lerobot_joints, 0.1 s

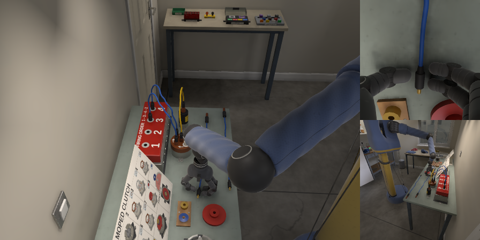R joints 78 16 127 104 62 -21 35, 376 -703 5, 5 3 -100, -42 91 0, 27, tips 0 -26 159, 15 24 160, -15 24 160. Torso joints 922. Base. Camera 1105 -270 1193, -60 -44 -66, -59 81 -1
{"j1.pos": 78.5, "j2.pos": 16.1, "j3.pos": 126.8, "j4.pos": 104.0, "j5.pos": 62.5, "j6.pos": -20.8, "j7.pos": 35.4, "grip.pos": 18, "thumb_x.pos": 0.0, "thumb_y.pos": -25.7, "thumb_z.pos": 158.6, "index_x.pos": 15.2, "index_y.pos": 23.9, "index_z.pos": 159.9, "middle_x.pos": -15.2, "middle_y.pos": 24.1, "middle_z.pos": 160.4, "t1.pos": 921.6, "forward.pos": 0.0, "left.pos": 0.0, "turn_left.pos": 0.0}

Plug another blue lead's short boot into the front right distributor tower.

{"j1.pos": 78.1, "j2.pos": 16.2, "j3.pos": 127.2, "j4.pos": 103.5, "j5.pos": 62.2, "j6.pos": -21.0, "j7.pos": 35.7, "grip.pos": 18, "thumb_x.pos": 0.0, "thumb_y.pos": -26.4, "thumb_z.pos": 158.7, "index_x.pos": 15.2, "index_y.pos": 24.0, "index_z.pos": 159.5, "middle_x.pos": -15.2, "middle_y.pos": 24.0, "middle_z.pos": 160.5, "t1.pos": 921.7, "forward.pos": 0.0, "left.pos": 0.0, "turn_left.pos": 0.0}
